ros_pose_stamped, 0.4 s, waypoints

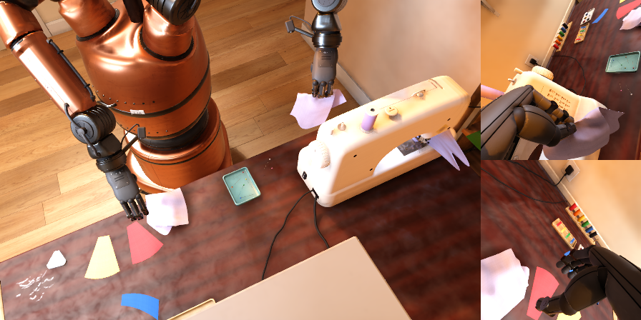R 485 254 858, 1 1 -100, 71 71 1, 52, tips 13 7 105, 18 71 105, 3 71 105, -10 72 102. L 123 579 961, 0 1 -100, -96 -27 0, 0, tips 13 -29 104, 17 -38 104, 4 -36 105, -11 -38 102. Camera 737 663 1635, -48 -24 -85, -35 93 -7
right_pose: {position: {x: 0.4850, y: 0.2537, z: 0.8576}, orientation: {x: 0.383, y: 0.924, z: 0.004, w: 0.001}}
right_gripper: {position: 0.0518}
right_thumb: {thumb_x: 0.0128, thumb_y: 0.0070, thumb_z: 0.1049}
right_index: {index_x: 0.0179, index_y: 0.0713, index_z: 0.1054}
right_middle: {middle_x: 0.0034, middle_y: 0.0715, middle_z: 0.1053}
right_ring: {ring_x: -0.0101, ring_y: 0.0723, ring_z: 0.1024}
left_pose: {position: {x: 0.1231, y: 0.5787, z: 0.9611}, orientation: {x: -0.797, y: 0.604, z: 0.004, w: 0.005}}
left_gripper: {position: 0.0000}
left_thumb: {thumb_x: 0.0132, thumb_y: -0.0291, thumb_z: 0.1038}
left_index: {index_x: 0.0171, index_y: -0.0378, index_z: 0.1040}
left_middle: {middle_x: 0.0037, middle_y: -0.0363, middle_z: 0.1047}
left_ring: {ring_x: -0.0106, ring_y: -0.0379, ring_z: 0.1020}

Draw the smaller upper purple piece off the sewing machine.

right_pose: {position: {x: 0.4850, y: 0.2538, z: 0.8575}, orientation: {x: 0.383, y: 0.924, z: 0.004, w: 0.001}}
right_gripper: {position: 0.0514}
right_thumb: {thumb_x: 0.0127, thumb_y: 0.0070, thumb_z: 0.1050}
right_index: {index_x: 0.0179, index_y: 0.0715, index_z: 0.1056}
right_ring: {ring_x: -0.0103, ring_y: 0.0717, ring_z: 0.1024}
left_pose: {position: {x: 0.1982, y: 0.5226, z: 0.9559}, orientation: {x: -0.700, y: 0.714, z: 0.005, w: 0.005}}
left_thumb: {thumb_x: 0.0141, thumb_y: -0.0380, thumb_z: 0.1010}
left_index: {index_x: 0.0171, index_y: -0.0314, index_z: 0.1015}
left_middle: {middle_x: 0.0041, middle_y: -0.0347, middle_z: 0.1036}
left_ring: {ring_x: -0.0105, ring_y: -0.0383, ring_z: 0.1017}
